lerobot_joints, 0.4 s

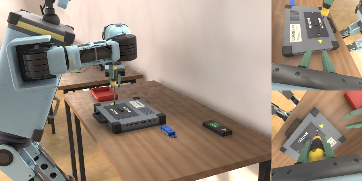R joints 116 -10 -85 87 -85 93 -59, 358 150 202, -4 2 -100, 39 92 0, 33. L joints 40 65 -21 110 -65 80 -74, 383 277 119, -13 -75 -64, -99 17 0, 30. Torso joints 434. Base. Camera 173 -1448 584, 18 94 -28, 98 -20 -5
{"right_j1.pos": 116.1, "right_j2.pos": -10.5, "right_j3.pos": -85.2, "right_j4.pos": 86.7, "right_j5.pos": -85.4, "right_j6.pos": 92.9, "right_j7.pos": -59.5, "right_grip.pos": 30, "left_j1.pos": 40.2, "left_j2.pos": 65.5, "left_j3.pos": -21.0, "left_j4.pos": 110.4, "left_j5.pos": -65.3, "left_j6.pos": 80.3, "left_j7.pos": -74.4, "left_grip.pos": 27, "t1.pos": 434.0, "forward.pos": 0.0, "left.pos": 0.0, "turn_left.pos": 0.0}

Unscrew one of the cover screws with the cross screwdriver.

{"right_j1.pos": 115.4, "right_j2.pos": -11.4, "right_j3.pos": -84.9, "right_j4.pos": 85.6, "right_j5.pos": -86.4, "right_j6.pos": 95.1, "right_j7.pos": -114.6, "right_grip.pos": 0, "left_j1.pos": 40.3, "left_j2.pos": 65.4, "left_j3.pos": -21.0, "left_j4.pos": 110.3, "left_j5.pos": -65.3, "left_j6.pos": 80.4, "left_j7.pos": -74.4, "left_grip.pos": 27, "t1.pos": 433.9, "forward.pos": 0.0, "left.pos": 0.1, "turn_left.pos": 0.0}
